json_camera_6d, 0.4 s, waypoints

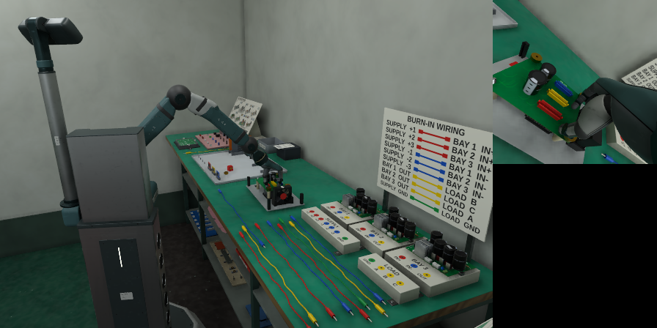R 125 96 1681, 3 94 33, 97 -11 23, 25, tips 17 17 125, 15 71 125, 6 44 74. Base. Camera 1527, -3 -94 -33
{"arm": {"position": [0.125, 0.096, 1.681], "rotation": [-0.258, -0.313, 0.914, 0.966, -0.113, 0.233], "gripper": 0.025, "thumb": [0.017, 0.017, 0.125], "index": [0.015, 0.071, 0.125], "middle": [0.006, 0.044, 0.074]}, "base": [0.000, 0.000, 0.000]}

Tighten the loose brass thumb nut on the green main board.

{"arm": {"position": [0.136, 0.105, 1.655], "rotation": [-0.240, -0.315, 0.918, 0.970, -0.106, 0.218], "gripper": 0.017, "thumb": [0.016, 0.025, 0.124], "index": [0.015, 0.070, 0.125], "middle": [0.006, 0.044, 0.074]}, "base": [0.000, 0.000, 0.001]}
